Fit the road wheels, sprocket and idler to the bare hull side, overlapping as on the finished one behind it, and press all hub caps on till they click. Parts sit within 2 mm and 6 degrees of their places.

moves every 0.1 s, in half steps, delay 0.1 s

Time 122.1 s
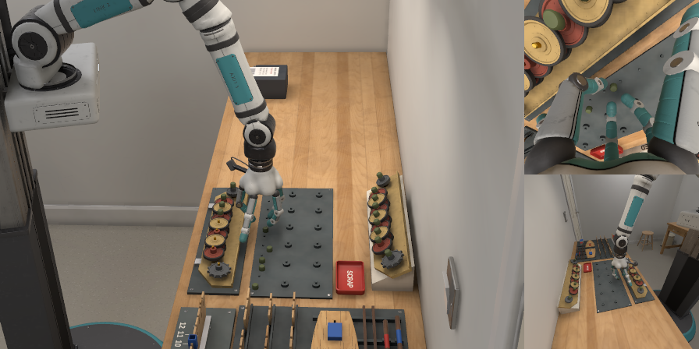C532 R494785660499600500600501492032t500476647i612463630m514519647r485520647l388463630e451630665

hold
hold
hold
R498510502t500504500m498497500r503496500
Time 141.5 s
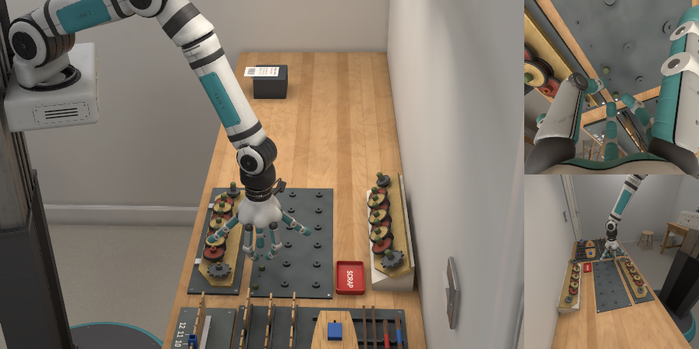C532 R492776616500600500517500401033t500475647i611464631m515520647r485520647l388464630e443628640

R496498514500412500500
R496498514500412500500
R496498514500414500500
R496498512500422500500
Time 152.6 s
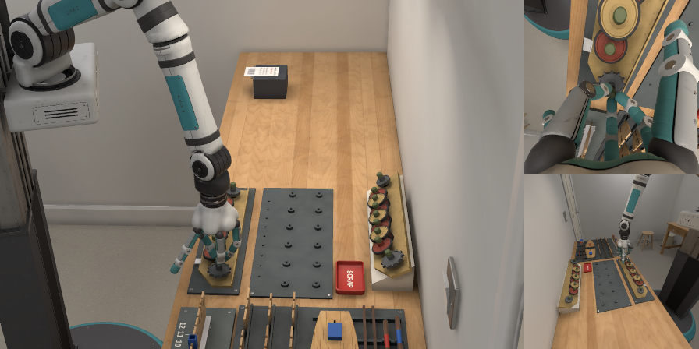C532 R468778613500600500576500435011t500487647i600468639m508511647r492512647l395466636e435621635

hold
hold
hold
R498500500
hold
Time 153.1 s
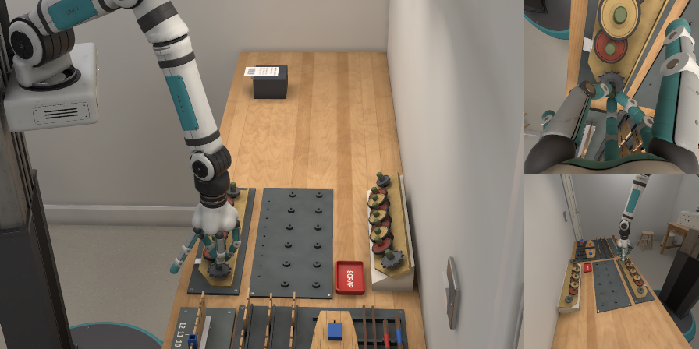C532 R468778613500600500576500435011t500487647i602467638m508511647r492512647l394465635e435621634

hold
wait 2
R498502500
R498506500
R498508502
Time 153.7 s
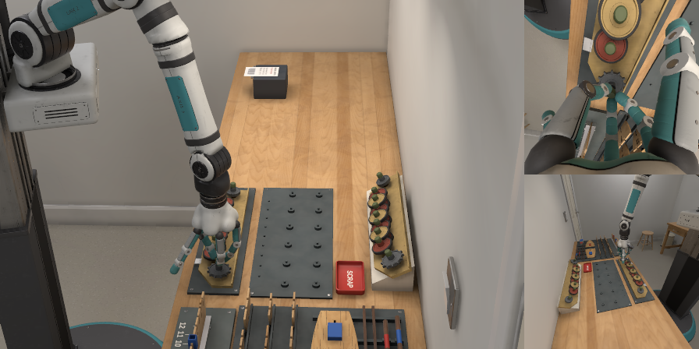C532 R468779613500600500576500435011t500487647i602467638m508511647r492512647l394465635e435622634

R498508502
R498506502
hold
hold
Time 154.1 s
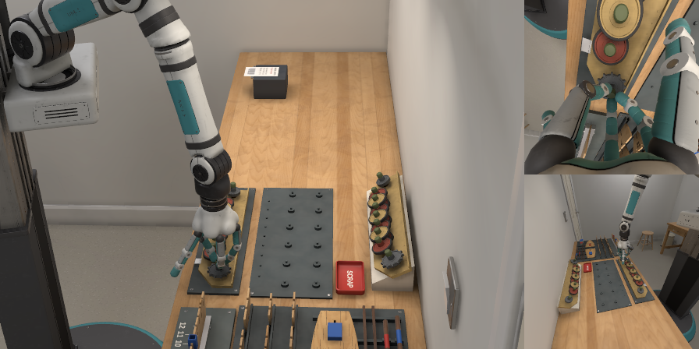C532 R468781613500600500576500435011t500487647i602467638m508511647r492512647l394466635e436623634

R498500500m499498499r502497498
Rt500501499m500499499r501499499
Rt500499500m500501500r499500500
Rm500501500r499501500
Rt500499500m500501500
Rt500499500m501501500r499501500
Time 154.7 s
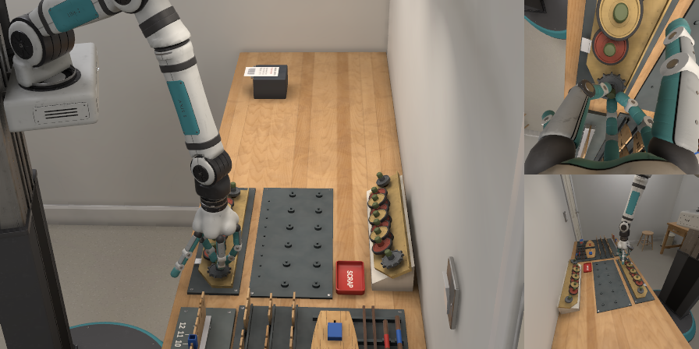C532 R468781613500600500576500435013t500486647i602467638m508512647r491513647l394465635e436623634

R498490500t500498500m502502500r499502500
R498480500t500495500i503499498m503504500r497504500l498500499
R498476502i507498495m502503500r498502500l496499496
R498480502t500497499i508497493l495498496
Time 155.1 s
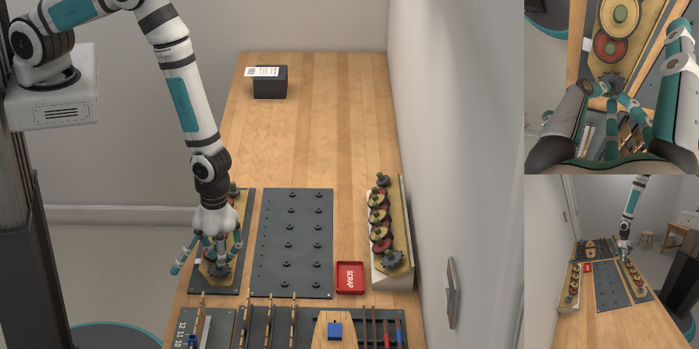C532 R468778613500600500576500435020t500482647i603466637m510514647r490515647l394466635e435622634

R498488500i507498494l496499497
Rl496499497
Rl496499496
Rt500501500i504499496
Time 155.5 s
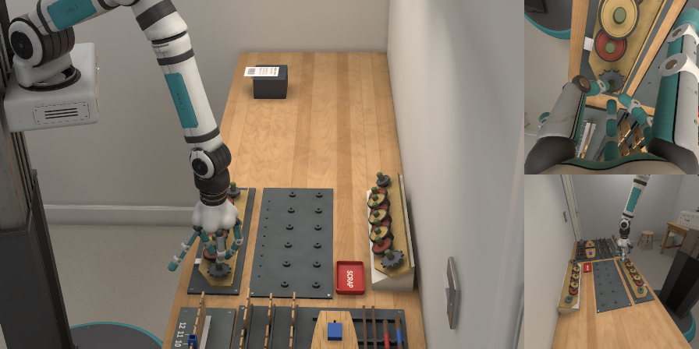C532 R468777613500600500576500435022t500480646i609465633m511515647r489515647l390465632e435620635

Rm499498500r502498499
Rt500505500m497496500r504495499
Rm497496500
Rt500505500m497495500r503496500
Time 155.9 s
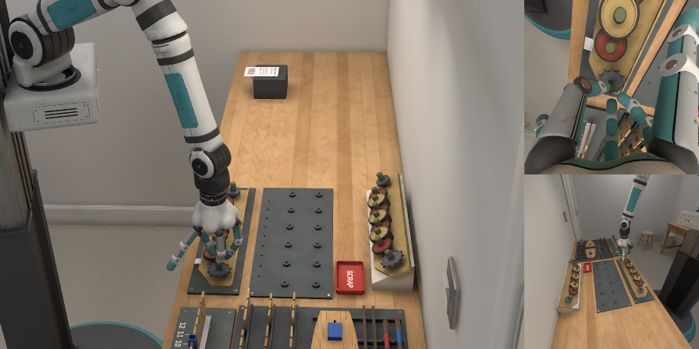C532 R468777613500600500576500435017t500483647i609465633m510513647r491513647l387464629e435620635

Rt500505500m497495499r503496500
Rt500505500m497495499r503496500
Rt500505500m496495500r503496500
Rt500505500m496496500r504495501
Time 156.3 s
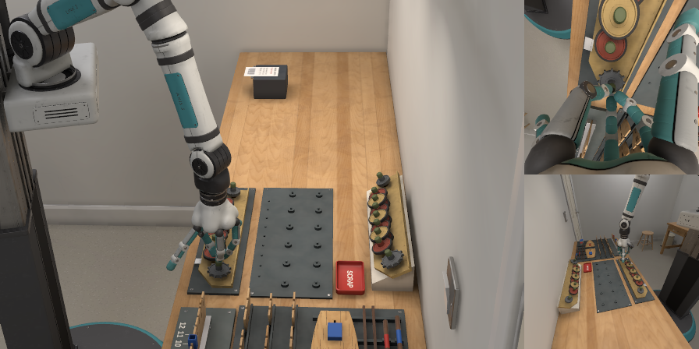C532 R468777613500600500576500435006t500489647i609465633m507508647r493508647l387464629e435620635

Rt500505500m495495502r505495502
Rt500502500m495495501r505495501
R498498502500498500500t500509495i503499498m491490494r508491493l502500502
R498496502500492500500t500520486i500500499m483480485r516480485l505501505
